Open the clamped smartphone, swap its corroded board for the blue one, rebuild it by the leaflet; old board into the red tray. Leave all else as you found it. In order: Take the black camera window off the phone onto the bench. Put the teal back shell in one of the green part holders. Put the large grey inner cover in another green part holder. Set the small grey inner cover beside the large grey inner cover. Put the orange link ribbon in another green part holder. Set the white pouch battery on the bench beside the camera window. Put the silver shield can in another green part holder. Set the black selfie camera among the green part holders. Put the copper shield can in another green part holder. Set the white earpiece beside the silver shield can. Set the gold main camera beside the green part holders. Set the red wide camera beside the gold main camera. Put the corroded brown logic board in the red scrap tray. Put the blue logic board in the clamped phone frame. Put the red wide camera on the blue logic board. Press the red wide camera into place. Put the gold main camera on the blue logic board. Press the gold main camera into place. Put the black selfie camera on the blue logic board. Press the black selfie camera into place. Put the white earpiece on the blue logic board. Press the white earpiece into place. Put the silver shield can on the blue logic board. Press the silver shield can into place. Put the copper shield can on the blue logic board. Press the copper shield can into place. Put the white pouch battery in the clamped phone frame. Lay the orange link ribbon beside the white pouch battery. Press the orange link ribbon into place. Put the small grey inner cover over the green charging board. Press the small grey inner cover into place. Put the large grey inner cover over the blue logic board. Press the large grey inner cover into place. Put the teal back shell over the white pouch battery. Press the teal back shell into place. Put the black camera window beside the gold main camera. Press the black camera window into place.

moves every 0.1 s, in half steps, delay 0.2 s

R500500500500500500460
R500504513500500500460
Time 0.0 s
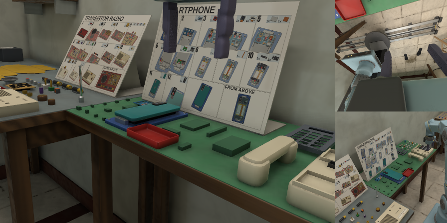C516 R504507349501600501572500431072e424436346

R498510535500500500460
R496518563500500500466
R496522583
R495526595
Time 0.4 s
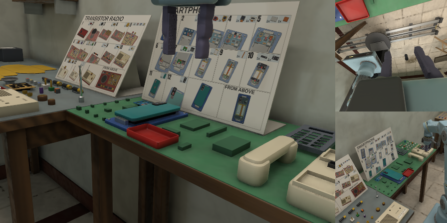C516 R504509357501600501572500431032e425436348

R494528598
R495528599
R495528604
R494528602
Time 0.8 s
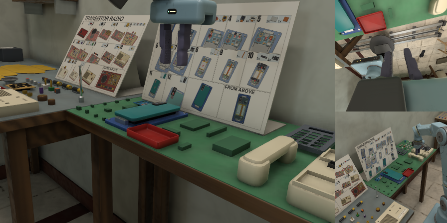C516 R502515378500600501572500431026e428438355

R494528602500498500500
R493530600
R495528599
R495528599
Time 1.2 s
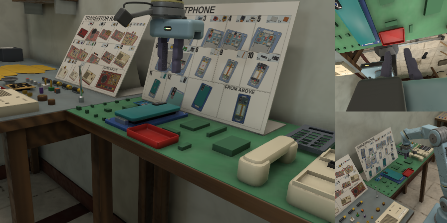C516 R500522400500600501573500432026e432442364

R495528599
R494530602
R494532602
R495540586500500500500
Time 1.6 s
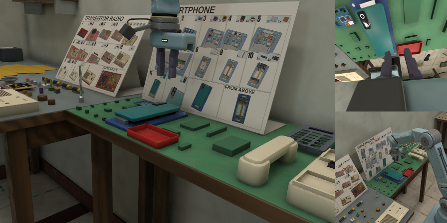C516 R499528422500600501573500432026e438448375

R497548564
R499550541
R499542521500500500500
R500524504
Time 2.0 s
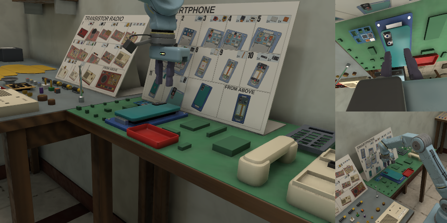C516 R498538437500600500573500432026e442456385

R501510502
hold
hold
R497502499
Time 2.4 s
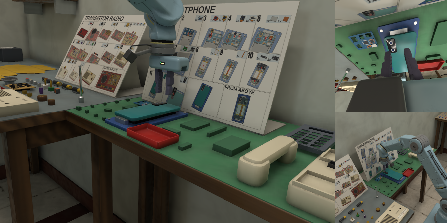C516 R498541438500600500573500431026e443457387

R493512504
R489524505
R489526505
R491522505502500499500
hold
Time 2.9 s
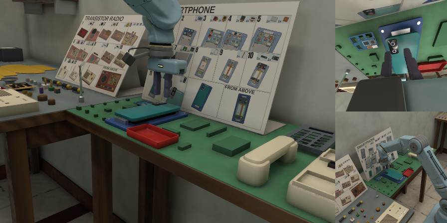C516 R496544439500600500573500431026e443458388

R498504501
hold
hold
R503506501500502500500
R503510501
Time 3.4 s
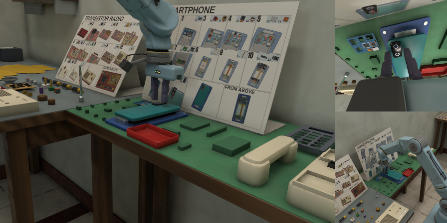C516 R495547439500600501573501431026e443458388

R501510502
R500506500
R502504499
R503502496
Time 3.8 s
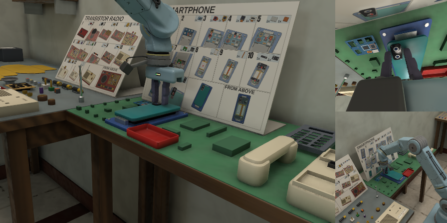C516 R495548440500600501572501431026e444459388

R503500496500500500490
R501500497500500500486
hold
R500500500
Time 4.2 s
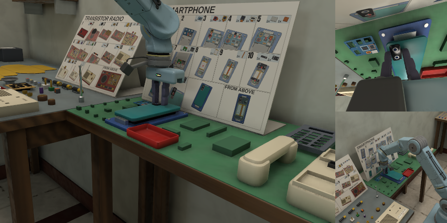C516 R496549439500600501572501431021e444459388

hold
hold
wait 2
R500498500496500497500
R500496500495500494500
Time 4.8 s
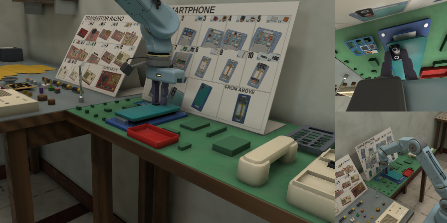C516 R496549439500600501572501431020e444459388

R500496500
R500496500
R500492500
R501490497
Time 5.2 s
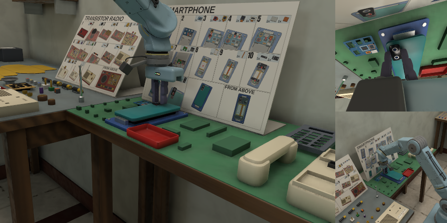C516 R496548439503600499572497431020e442458389

R502490483
R506492463501500502504
R510496441
R513500426501500502500
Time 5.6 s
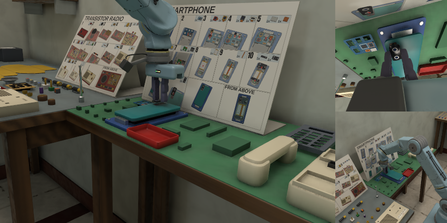C516 R496546437503600499572497431020e442456386

R513502417501500502500
R514506414501500502500
R511518429501500502500
R509528448501500502500
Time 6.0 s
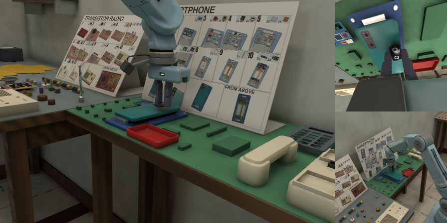C516 R499546420502600500572499431020e443452377

R505532470501500502500
R503528487501500502500
R499522498
R500516500
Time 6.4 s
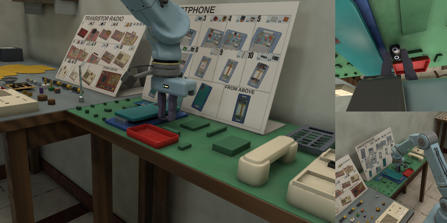C516 R501552410500600501572500431020e446453374

R500510500
R500506500
hold
R500502500
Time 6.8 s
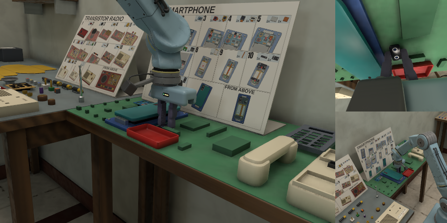C516 R501555410500600501572501431020e447454374

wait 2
R500500500500500500510
hold
R500500500500500500505
hold
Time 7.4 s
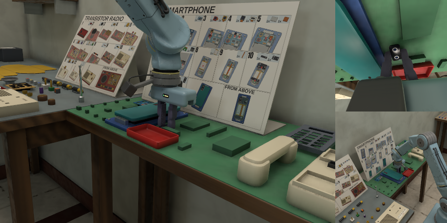C516 R501555410500600501572500431023e447454374

hold
hold
hold
hold
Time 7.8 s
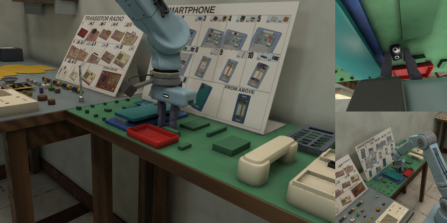C516 R501555410500600501572500431025e447454374

R498500501
R498498501
R498492501
R499484503500500500531
R498468510
R498458521501500502500
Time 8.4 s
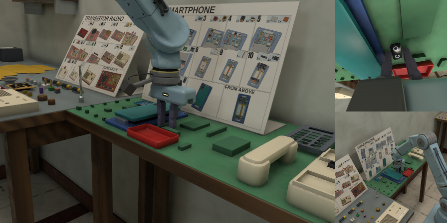C516 R501553411500600501572500431026e446453374

R495458552
R491470579501500502500
R488484591
R489498580503500501500
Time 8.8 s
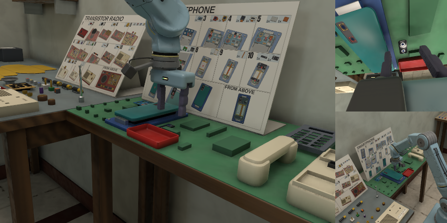C516 R499545421499600501572502431056e443453378

R493510560
R496516536
R498514514
hold
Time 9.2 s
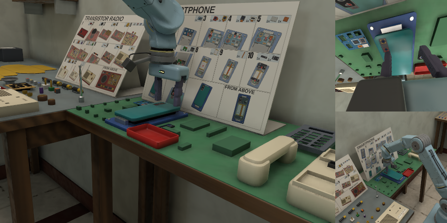C516 R498546434499600502572503431056e444457385

R500500500
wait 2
R500506500
R500510500
R500510500
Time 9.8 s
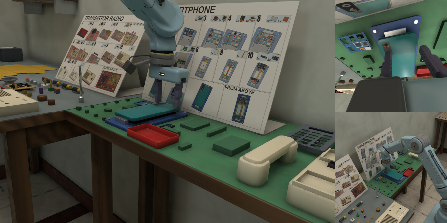C516 R498547435499600503572503431056e445458385

R500506500
R502504499
R503502496
R503502496500500500486
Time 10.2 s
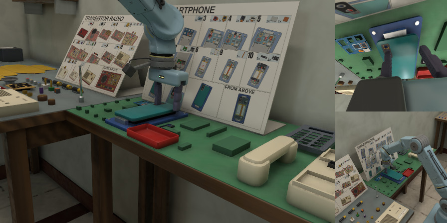C516 R497549435499600503572503431056e445458386

hold
hold
hold
hold
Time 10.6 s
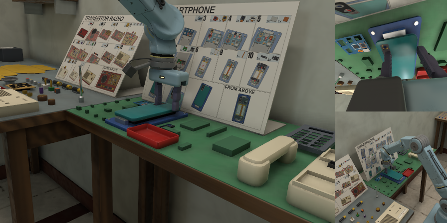C516 R498549435499600503572503431051e445458385

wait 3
R500498500
R500496500
R500494500
R500492500
R500490500
R500488500
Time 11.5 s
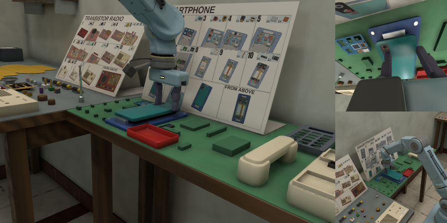C516 R498549434499600503572503431050e445458385

R500490500
R501486497
R514490484
R534498469501500502504
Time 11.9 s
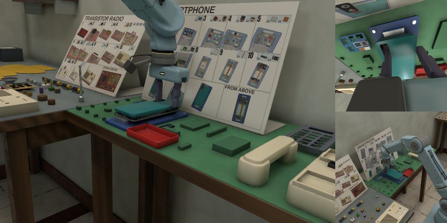C516 R498546434499600503572503431050e444457385

R553502450
R565500438
R570500430e539518462
R572500429
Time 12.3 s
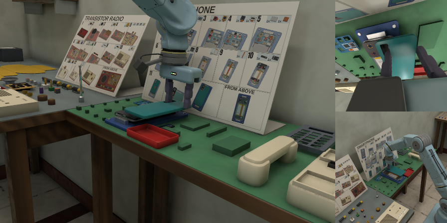C516 R508545424498600503572504431050e450459380

R574502426
R573502429
R575500428
R574500430
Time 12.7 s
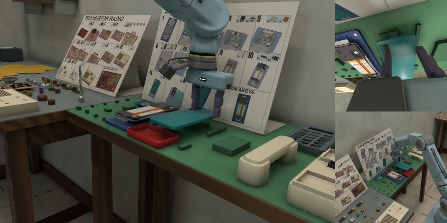C516 R525546409498600503572504431050e458464372

R565506438
R552512448
R537518463
R521522480
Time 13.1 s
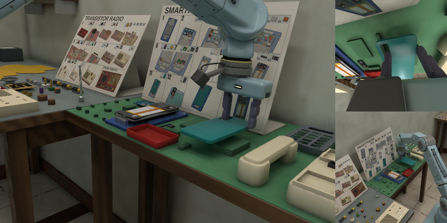C516 R539547396498600503572504431050e466472366

R510522493
R501518497
R499512498
R500506500
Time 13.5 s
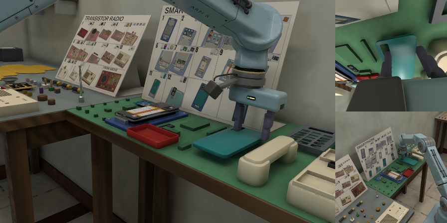C516 R542551393498600503572504431050e469475365

hold
R500500500498500501500
hold
hold
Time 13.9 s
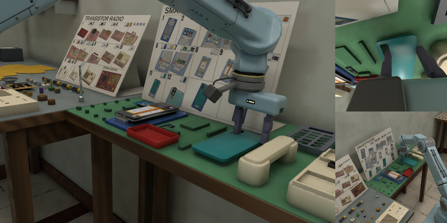C516 R542552393498600503572503431050e469476366

R500500500500500500510
hold
R498500501500500500505
hold
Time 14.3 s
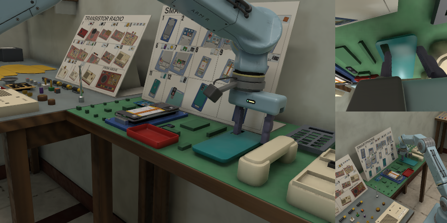C516 R542552393498600502572503431059e469476366

hold
hold
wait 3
R499496503
R499492503
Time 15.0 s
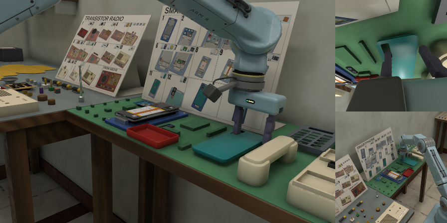C516 R542552393498600502572503431056e469475366

R498486501
R496482502500492500500
R492480506500480500495
R483482515500472500500
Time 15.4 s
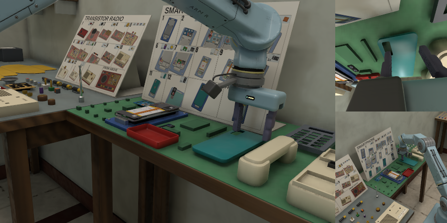C516 R541549393498600502574503433056e468474366

R473484523502466499500
R465488532502462499500
R457492535499462498500
R453496540499462498500
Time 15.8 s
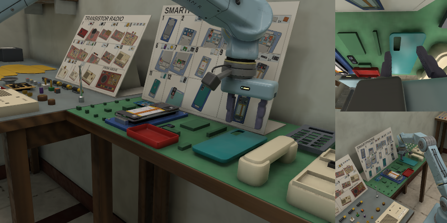C516 R536546398498600502588503452051e465470366

R452496538500464500500
R454498537500464500500
R455498539500464500500
R453498540500462500500
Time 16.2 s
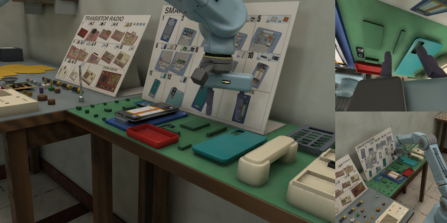C516 R526545406499600501598502479051e460464368

R455498539500462500500
R454498537500464500500
R454500537502464499500
R455498539502464499500
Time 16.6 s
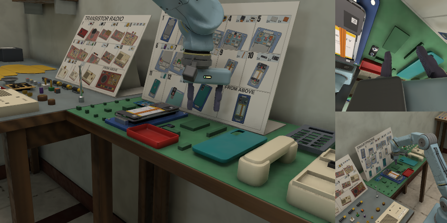C516 R515545414498600501600501507051e456460370

R455498539500464500500
R455498539499464498500
R456498536499462498500
R460502532500464500500
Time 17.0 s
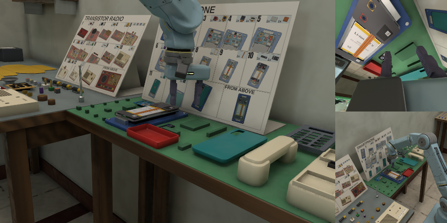C516 R505544423500600501594500534051e452457372

R465504529500464500500
R472506524500462500500
R479510520500464500500
R488514511500470500500
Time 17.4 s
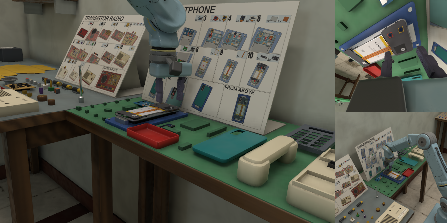C516 R497545429500600501581500559051e450456374

R492512506500476500500
R496508502500486500500
hold
hold
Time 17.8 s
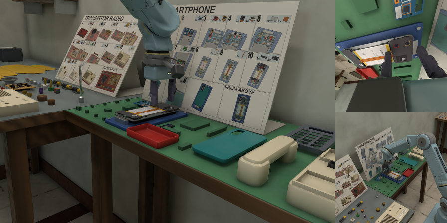C516 R495547431500600500569500572051e451457374

hold
R502504499
R502510499500502500500e509506495
R502512499
hold
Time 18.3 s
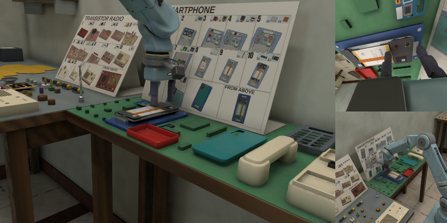C516 R495548431500600500569500572051e451458374

R501502502
R501502502500500500486
hold
hold
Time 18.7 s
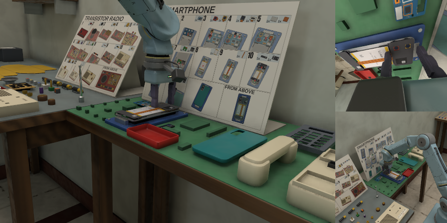C516 R496549431500600500569500572050e452459374

hold
hold
hold
R500500500500500500490
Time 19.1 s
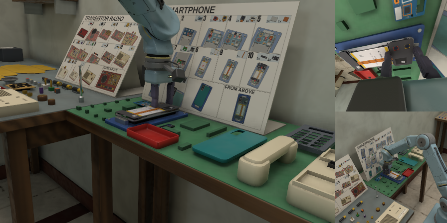C516 R496549431500600500569500572044e452459374

hold
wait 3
R500498500
R500492500
R500486500
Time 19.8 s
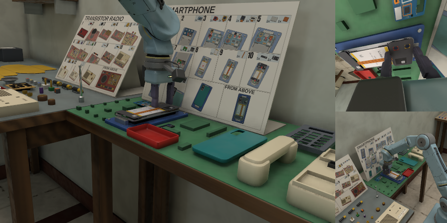C516 R496549431500600500569500572044e452459374

R496484502
R481488507
R458490515500500500505
R433494523
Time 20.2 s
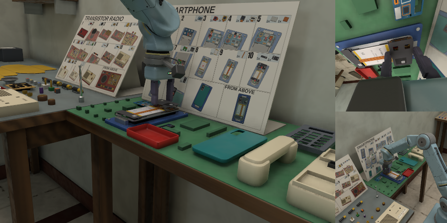C516 R494546431500600500570500572044e450457373

R418500529
R417506531
R431512527
R453520518
